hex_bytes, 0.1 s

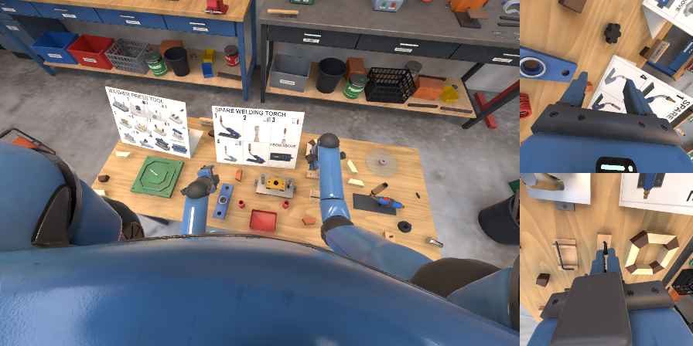R 251 809 426, 1 100 9, -11 -9 99, 8. L -213 786 371, -2 77 64, -19 -63 75, 65. Base. Camera 923, 0 90 44, 100 0 0

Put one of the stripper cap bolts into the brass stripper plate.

8E583675C7177C6646FFF8008008008008008004F6800800800
